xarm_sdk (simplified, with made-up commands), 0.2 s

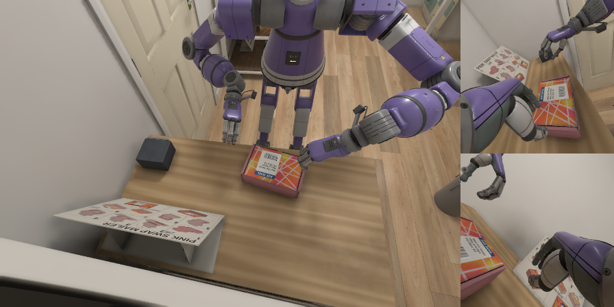R 373 -173 151, 65 -6 -76, 75 25 62, 20, tips 15 29 124, 21 64 125, 4 64 125, -13 64 121. L 418 108 166, -9 -9 -99, -33 94 -5, 40, tips 15 -19 125, 21 -75 126, 3 -74 126, -13 -75 122. Base. Camera 830 -5 828, -50 -20 -84, -23 97 -10
right.set_servo_cartesian([372.9, -173.4, 151.3, 140.8, 12.0, 98.7])
right.set_gripper_position(175)
right.move_thumb(15.2, 29.2, 123.9)
right.move_index(21.2, 63.9, 125.3)
right.move_middle(4.1, 64.1, 125.0)
right.move_ring(-12.7, 64.3, 121.2)
left.set_servo_cartesian([417.8, 107.6, 166.3, -176.9, -6.4, -161.3])
left.set_gripper_position(358)
left.move_thumb(14.8, -19.0, 124.7)
left.move_index(21.1, -74.5, 125.7)
left.move_middle(3.5, -74.5, 125.7)
left.move_ring(-12.6, -75.2, 121.6)
base.move(0.0, 0.0, 0.0)

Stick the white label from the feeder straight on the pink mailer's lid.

right.set_servo_cartesian([372.9, -173.6, 150.7, 140.9, 12.0, 98.7])
right.set_gripper_position(181)
right.move_thumb(15.3, 29.2, 124.0)
left.set_servo_cartesian([423.9, 124.1, 171.7, -177.1, -6.5, -161.3])
left.set_gripper_position(354)
left.move_thumb(15.4, -19.6, 124.0)
left.move_index(21.1, -74.7, 125.7)
left.move_middle(4.4, -74.5, 125.1)
base.move(0.0, 0.2, 0.0)
